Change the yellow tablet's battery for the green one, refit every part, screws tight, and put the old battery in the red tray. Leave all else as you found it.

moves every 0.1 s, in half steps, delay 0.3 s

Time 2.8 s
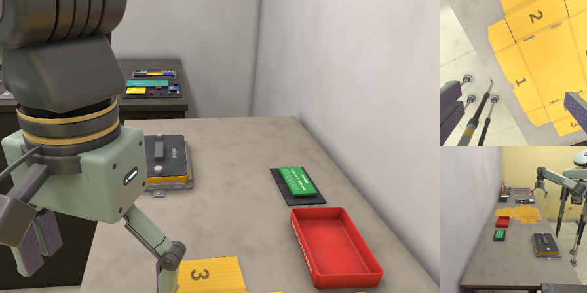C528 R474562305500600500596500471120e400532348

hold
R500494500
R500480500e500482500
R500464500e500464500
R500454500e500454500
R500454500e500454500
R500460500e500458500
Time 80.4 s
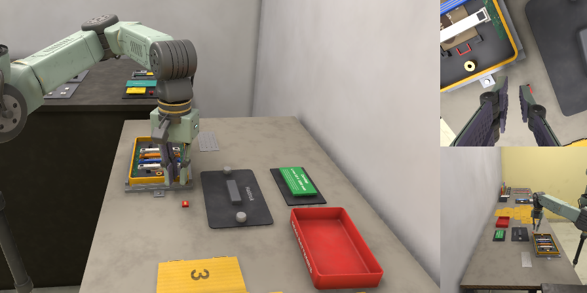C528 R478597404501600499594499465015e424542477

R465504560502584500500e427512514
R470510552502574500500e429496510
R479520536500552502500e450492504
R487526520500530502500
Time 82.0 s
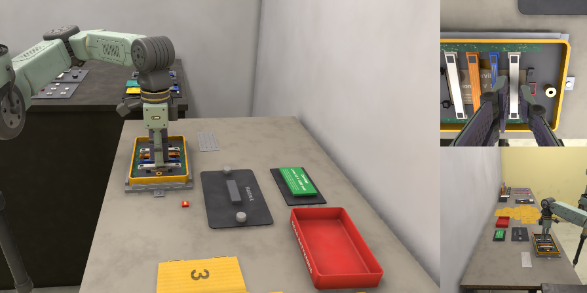C528 R466601426500600500514500401015e397549484

R500512500
R500508500
R500508500500500500493
R500508500500500500493
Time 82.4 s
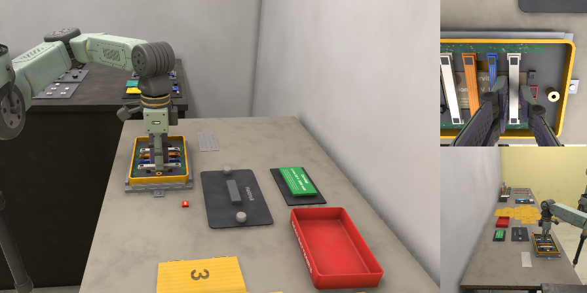C528 R466603426500600500514500401015e397551484

R500508500500500500493
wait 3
R500508500500500500494
R500508500500500500494
R500508500500500500494
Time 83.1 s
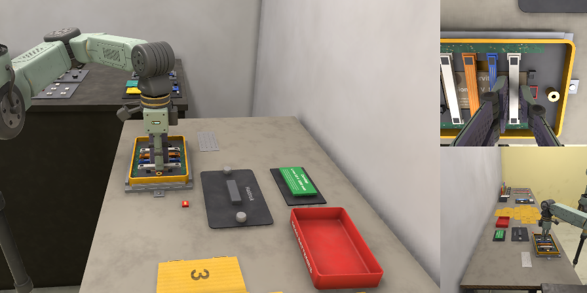C528 R466603426500600500514500401013e397551484

hold
hold
hold
hold
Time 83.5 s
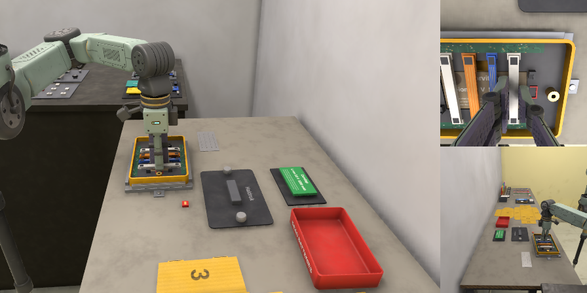C528 R466603426500600500514500401011e397551484

R502506500499500504500
R502506500499500508500
R502506500498500512500
R502504500498500514500
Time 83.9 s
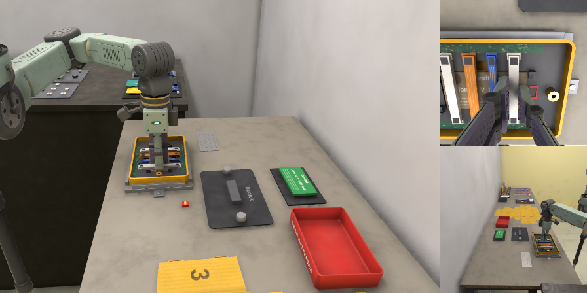C528 R466603426500600500514500401011e397551484

R502506500498500511500
R502506500
R500504500501500496500
R498500500502500486500
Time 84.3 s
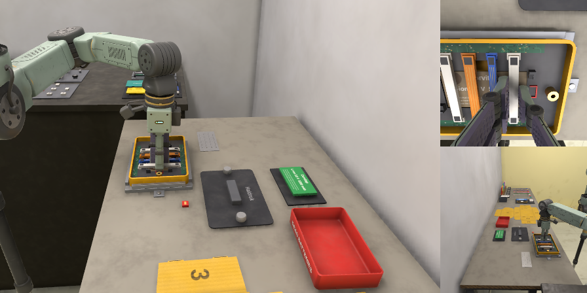C528 R466603426494600499514500401011e400550484

R498496500502500488500
R500494500
R500496500
R500498500
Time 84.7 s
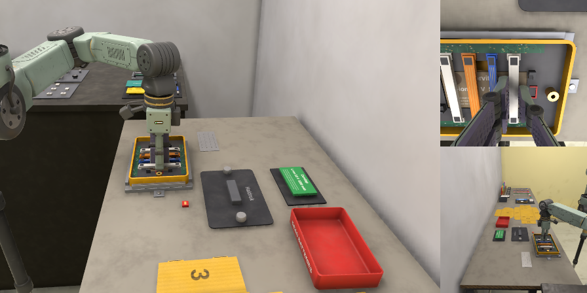C528 R466603426497600500514500401011e398550484

hold
hold
R500486500
R501474496
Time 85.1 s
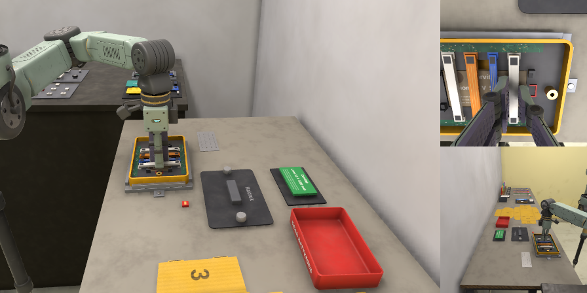C528 R466602426500600500514500401011e397550484

R504470475
R508478448
R513492417
R516506396
R516516388498500500500
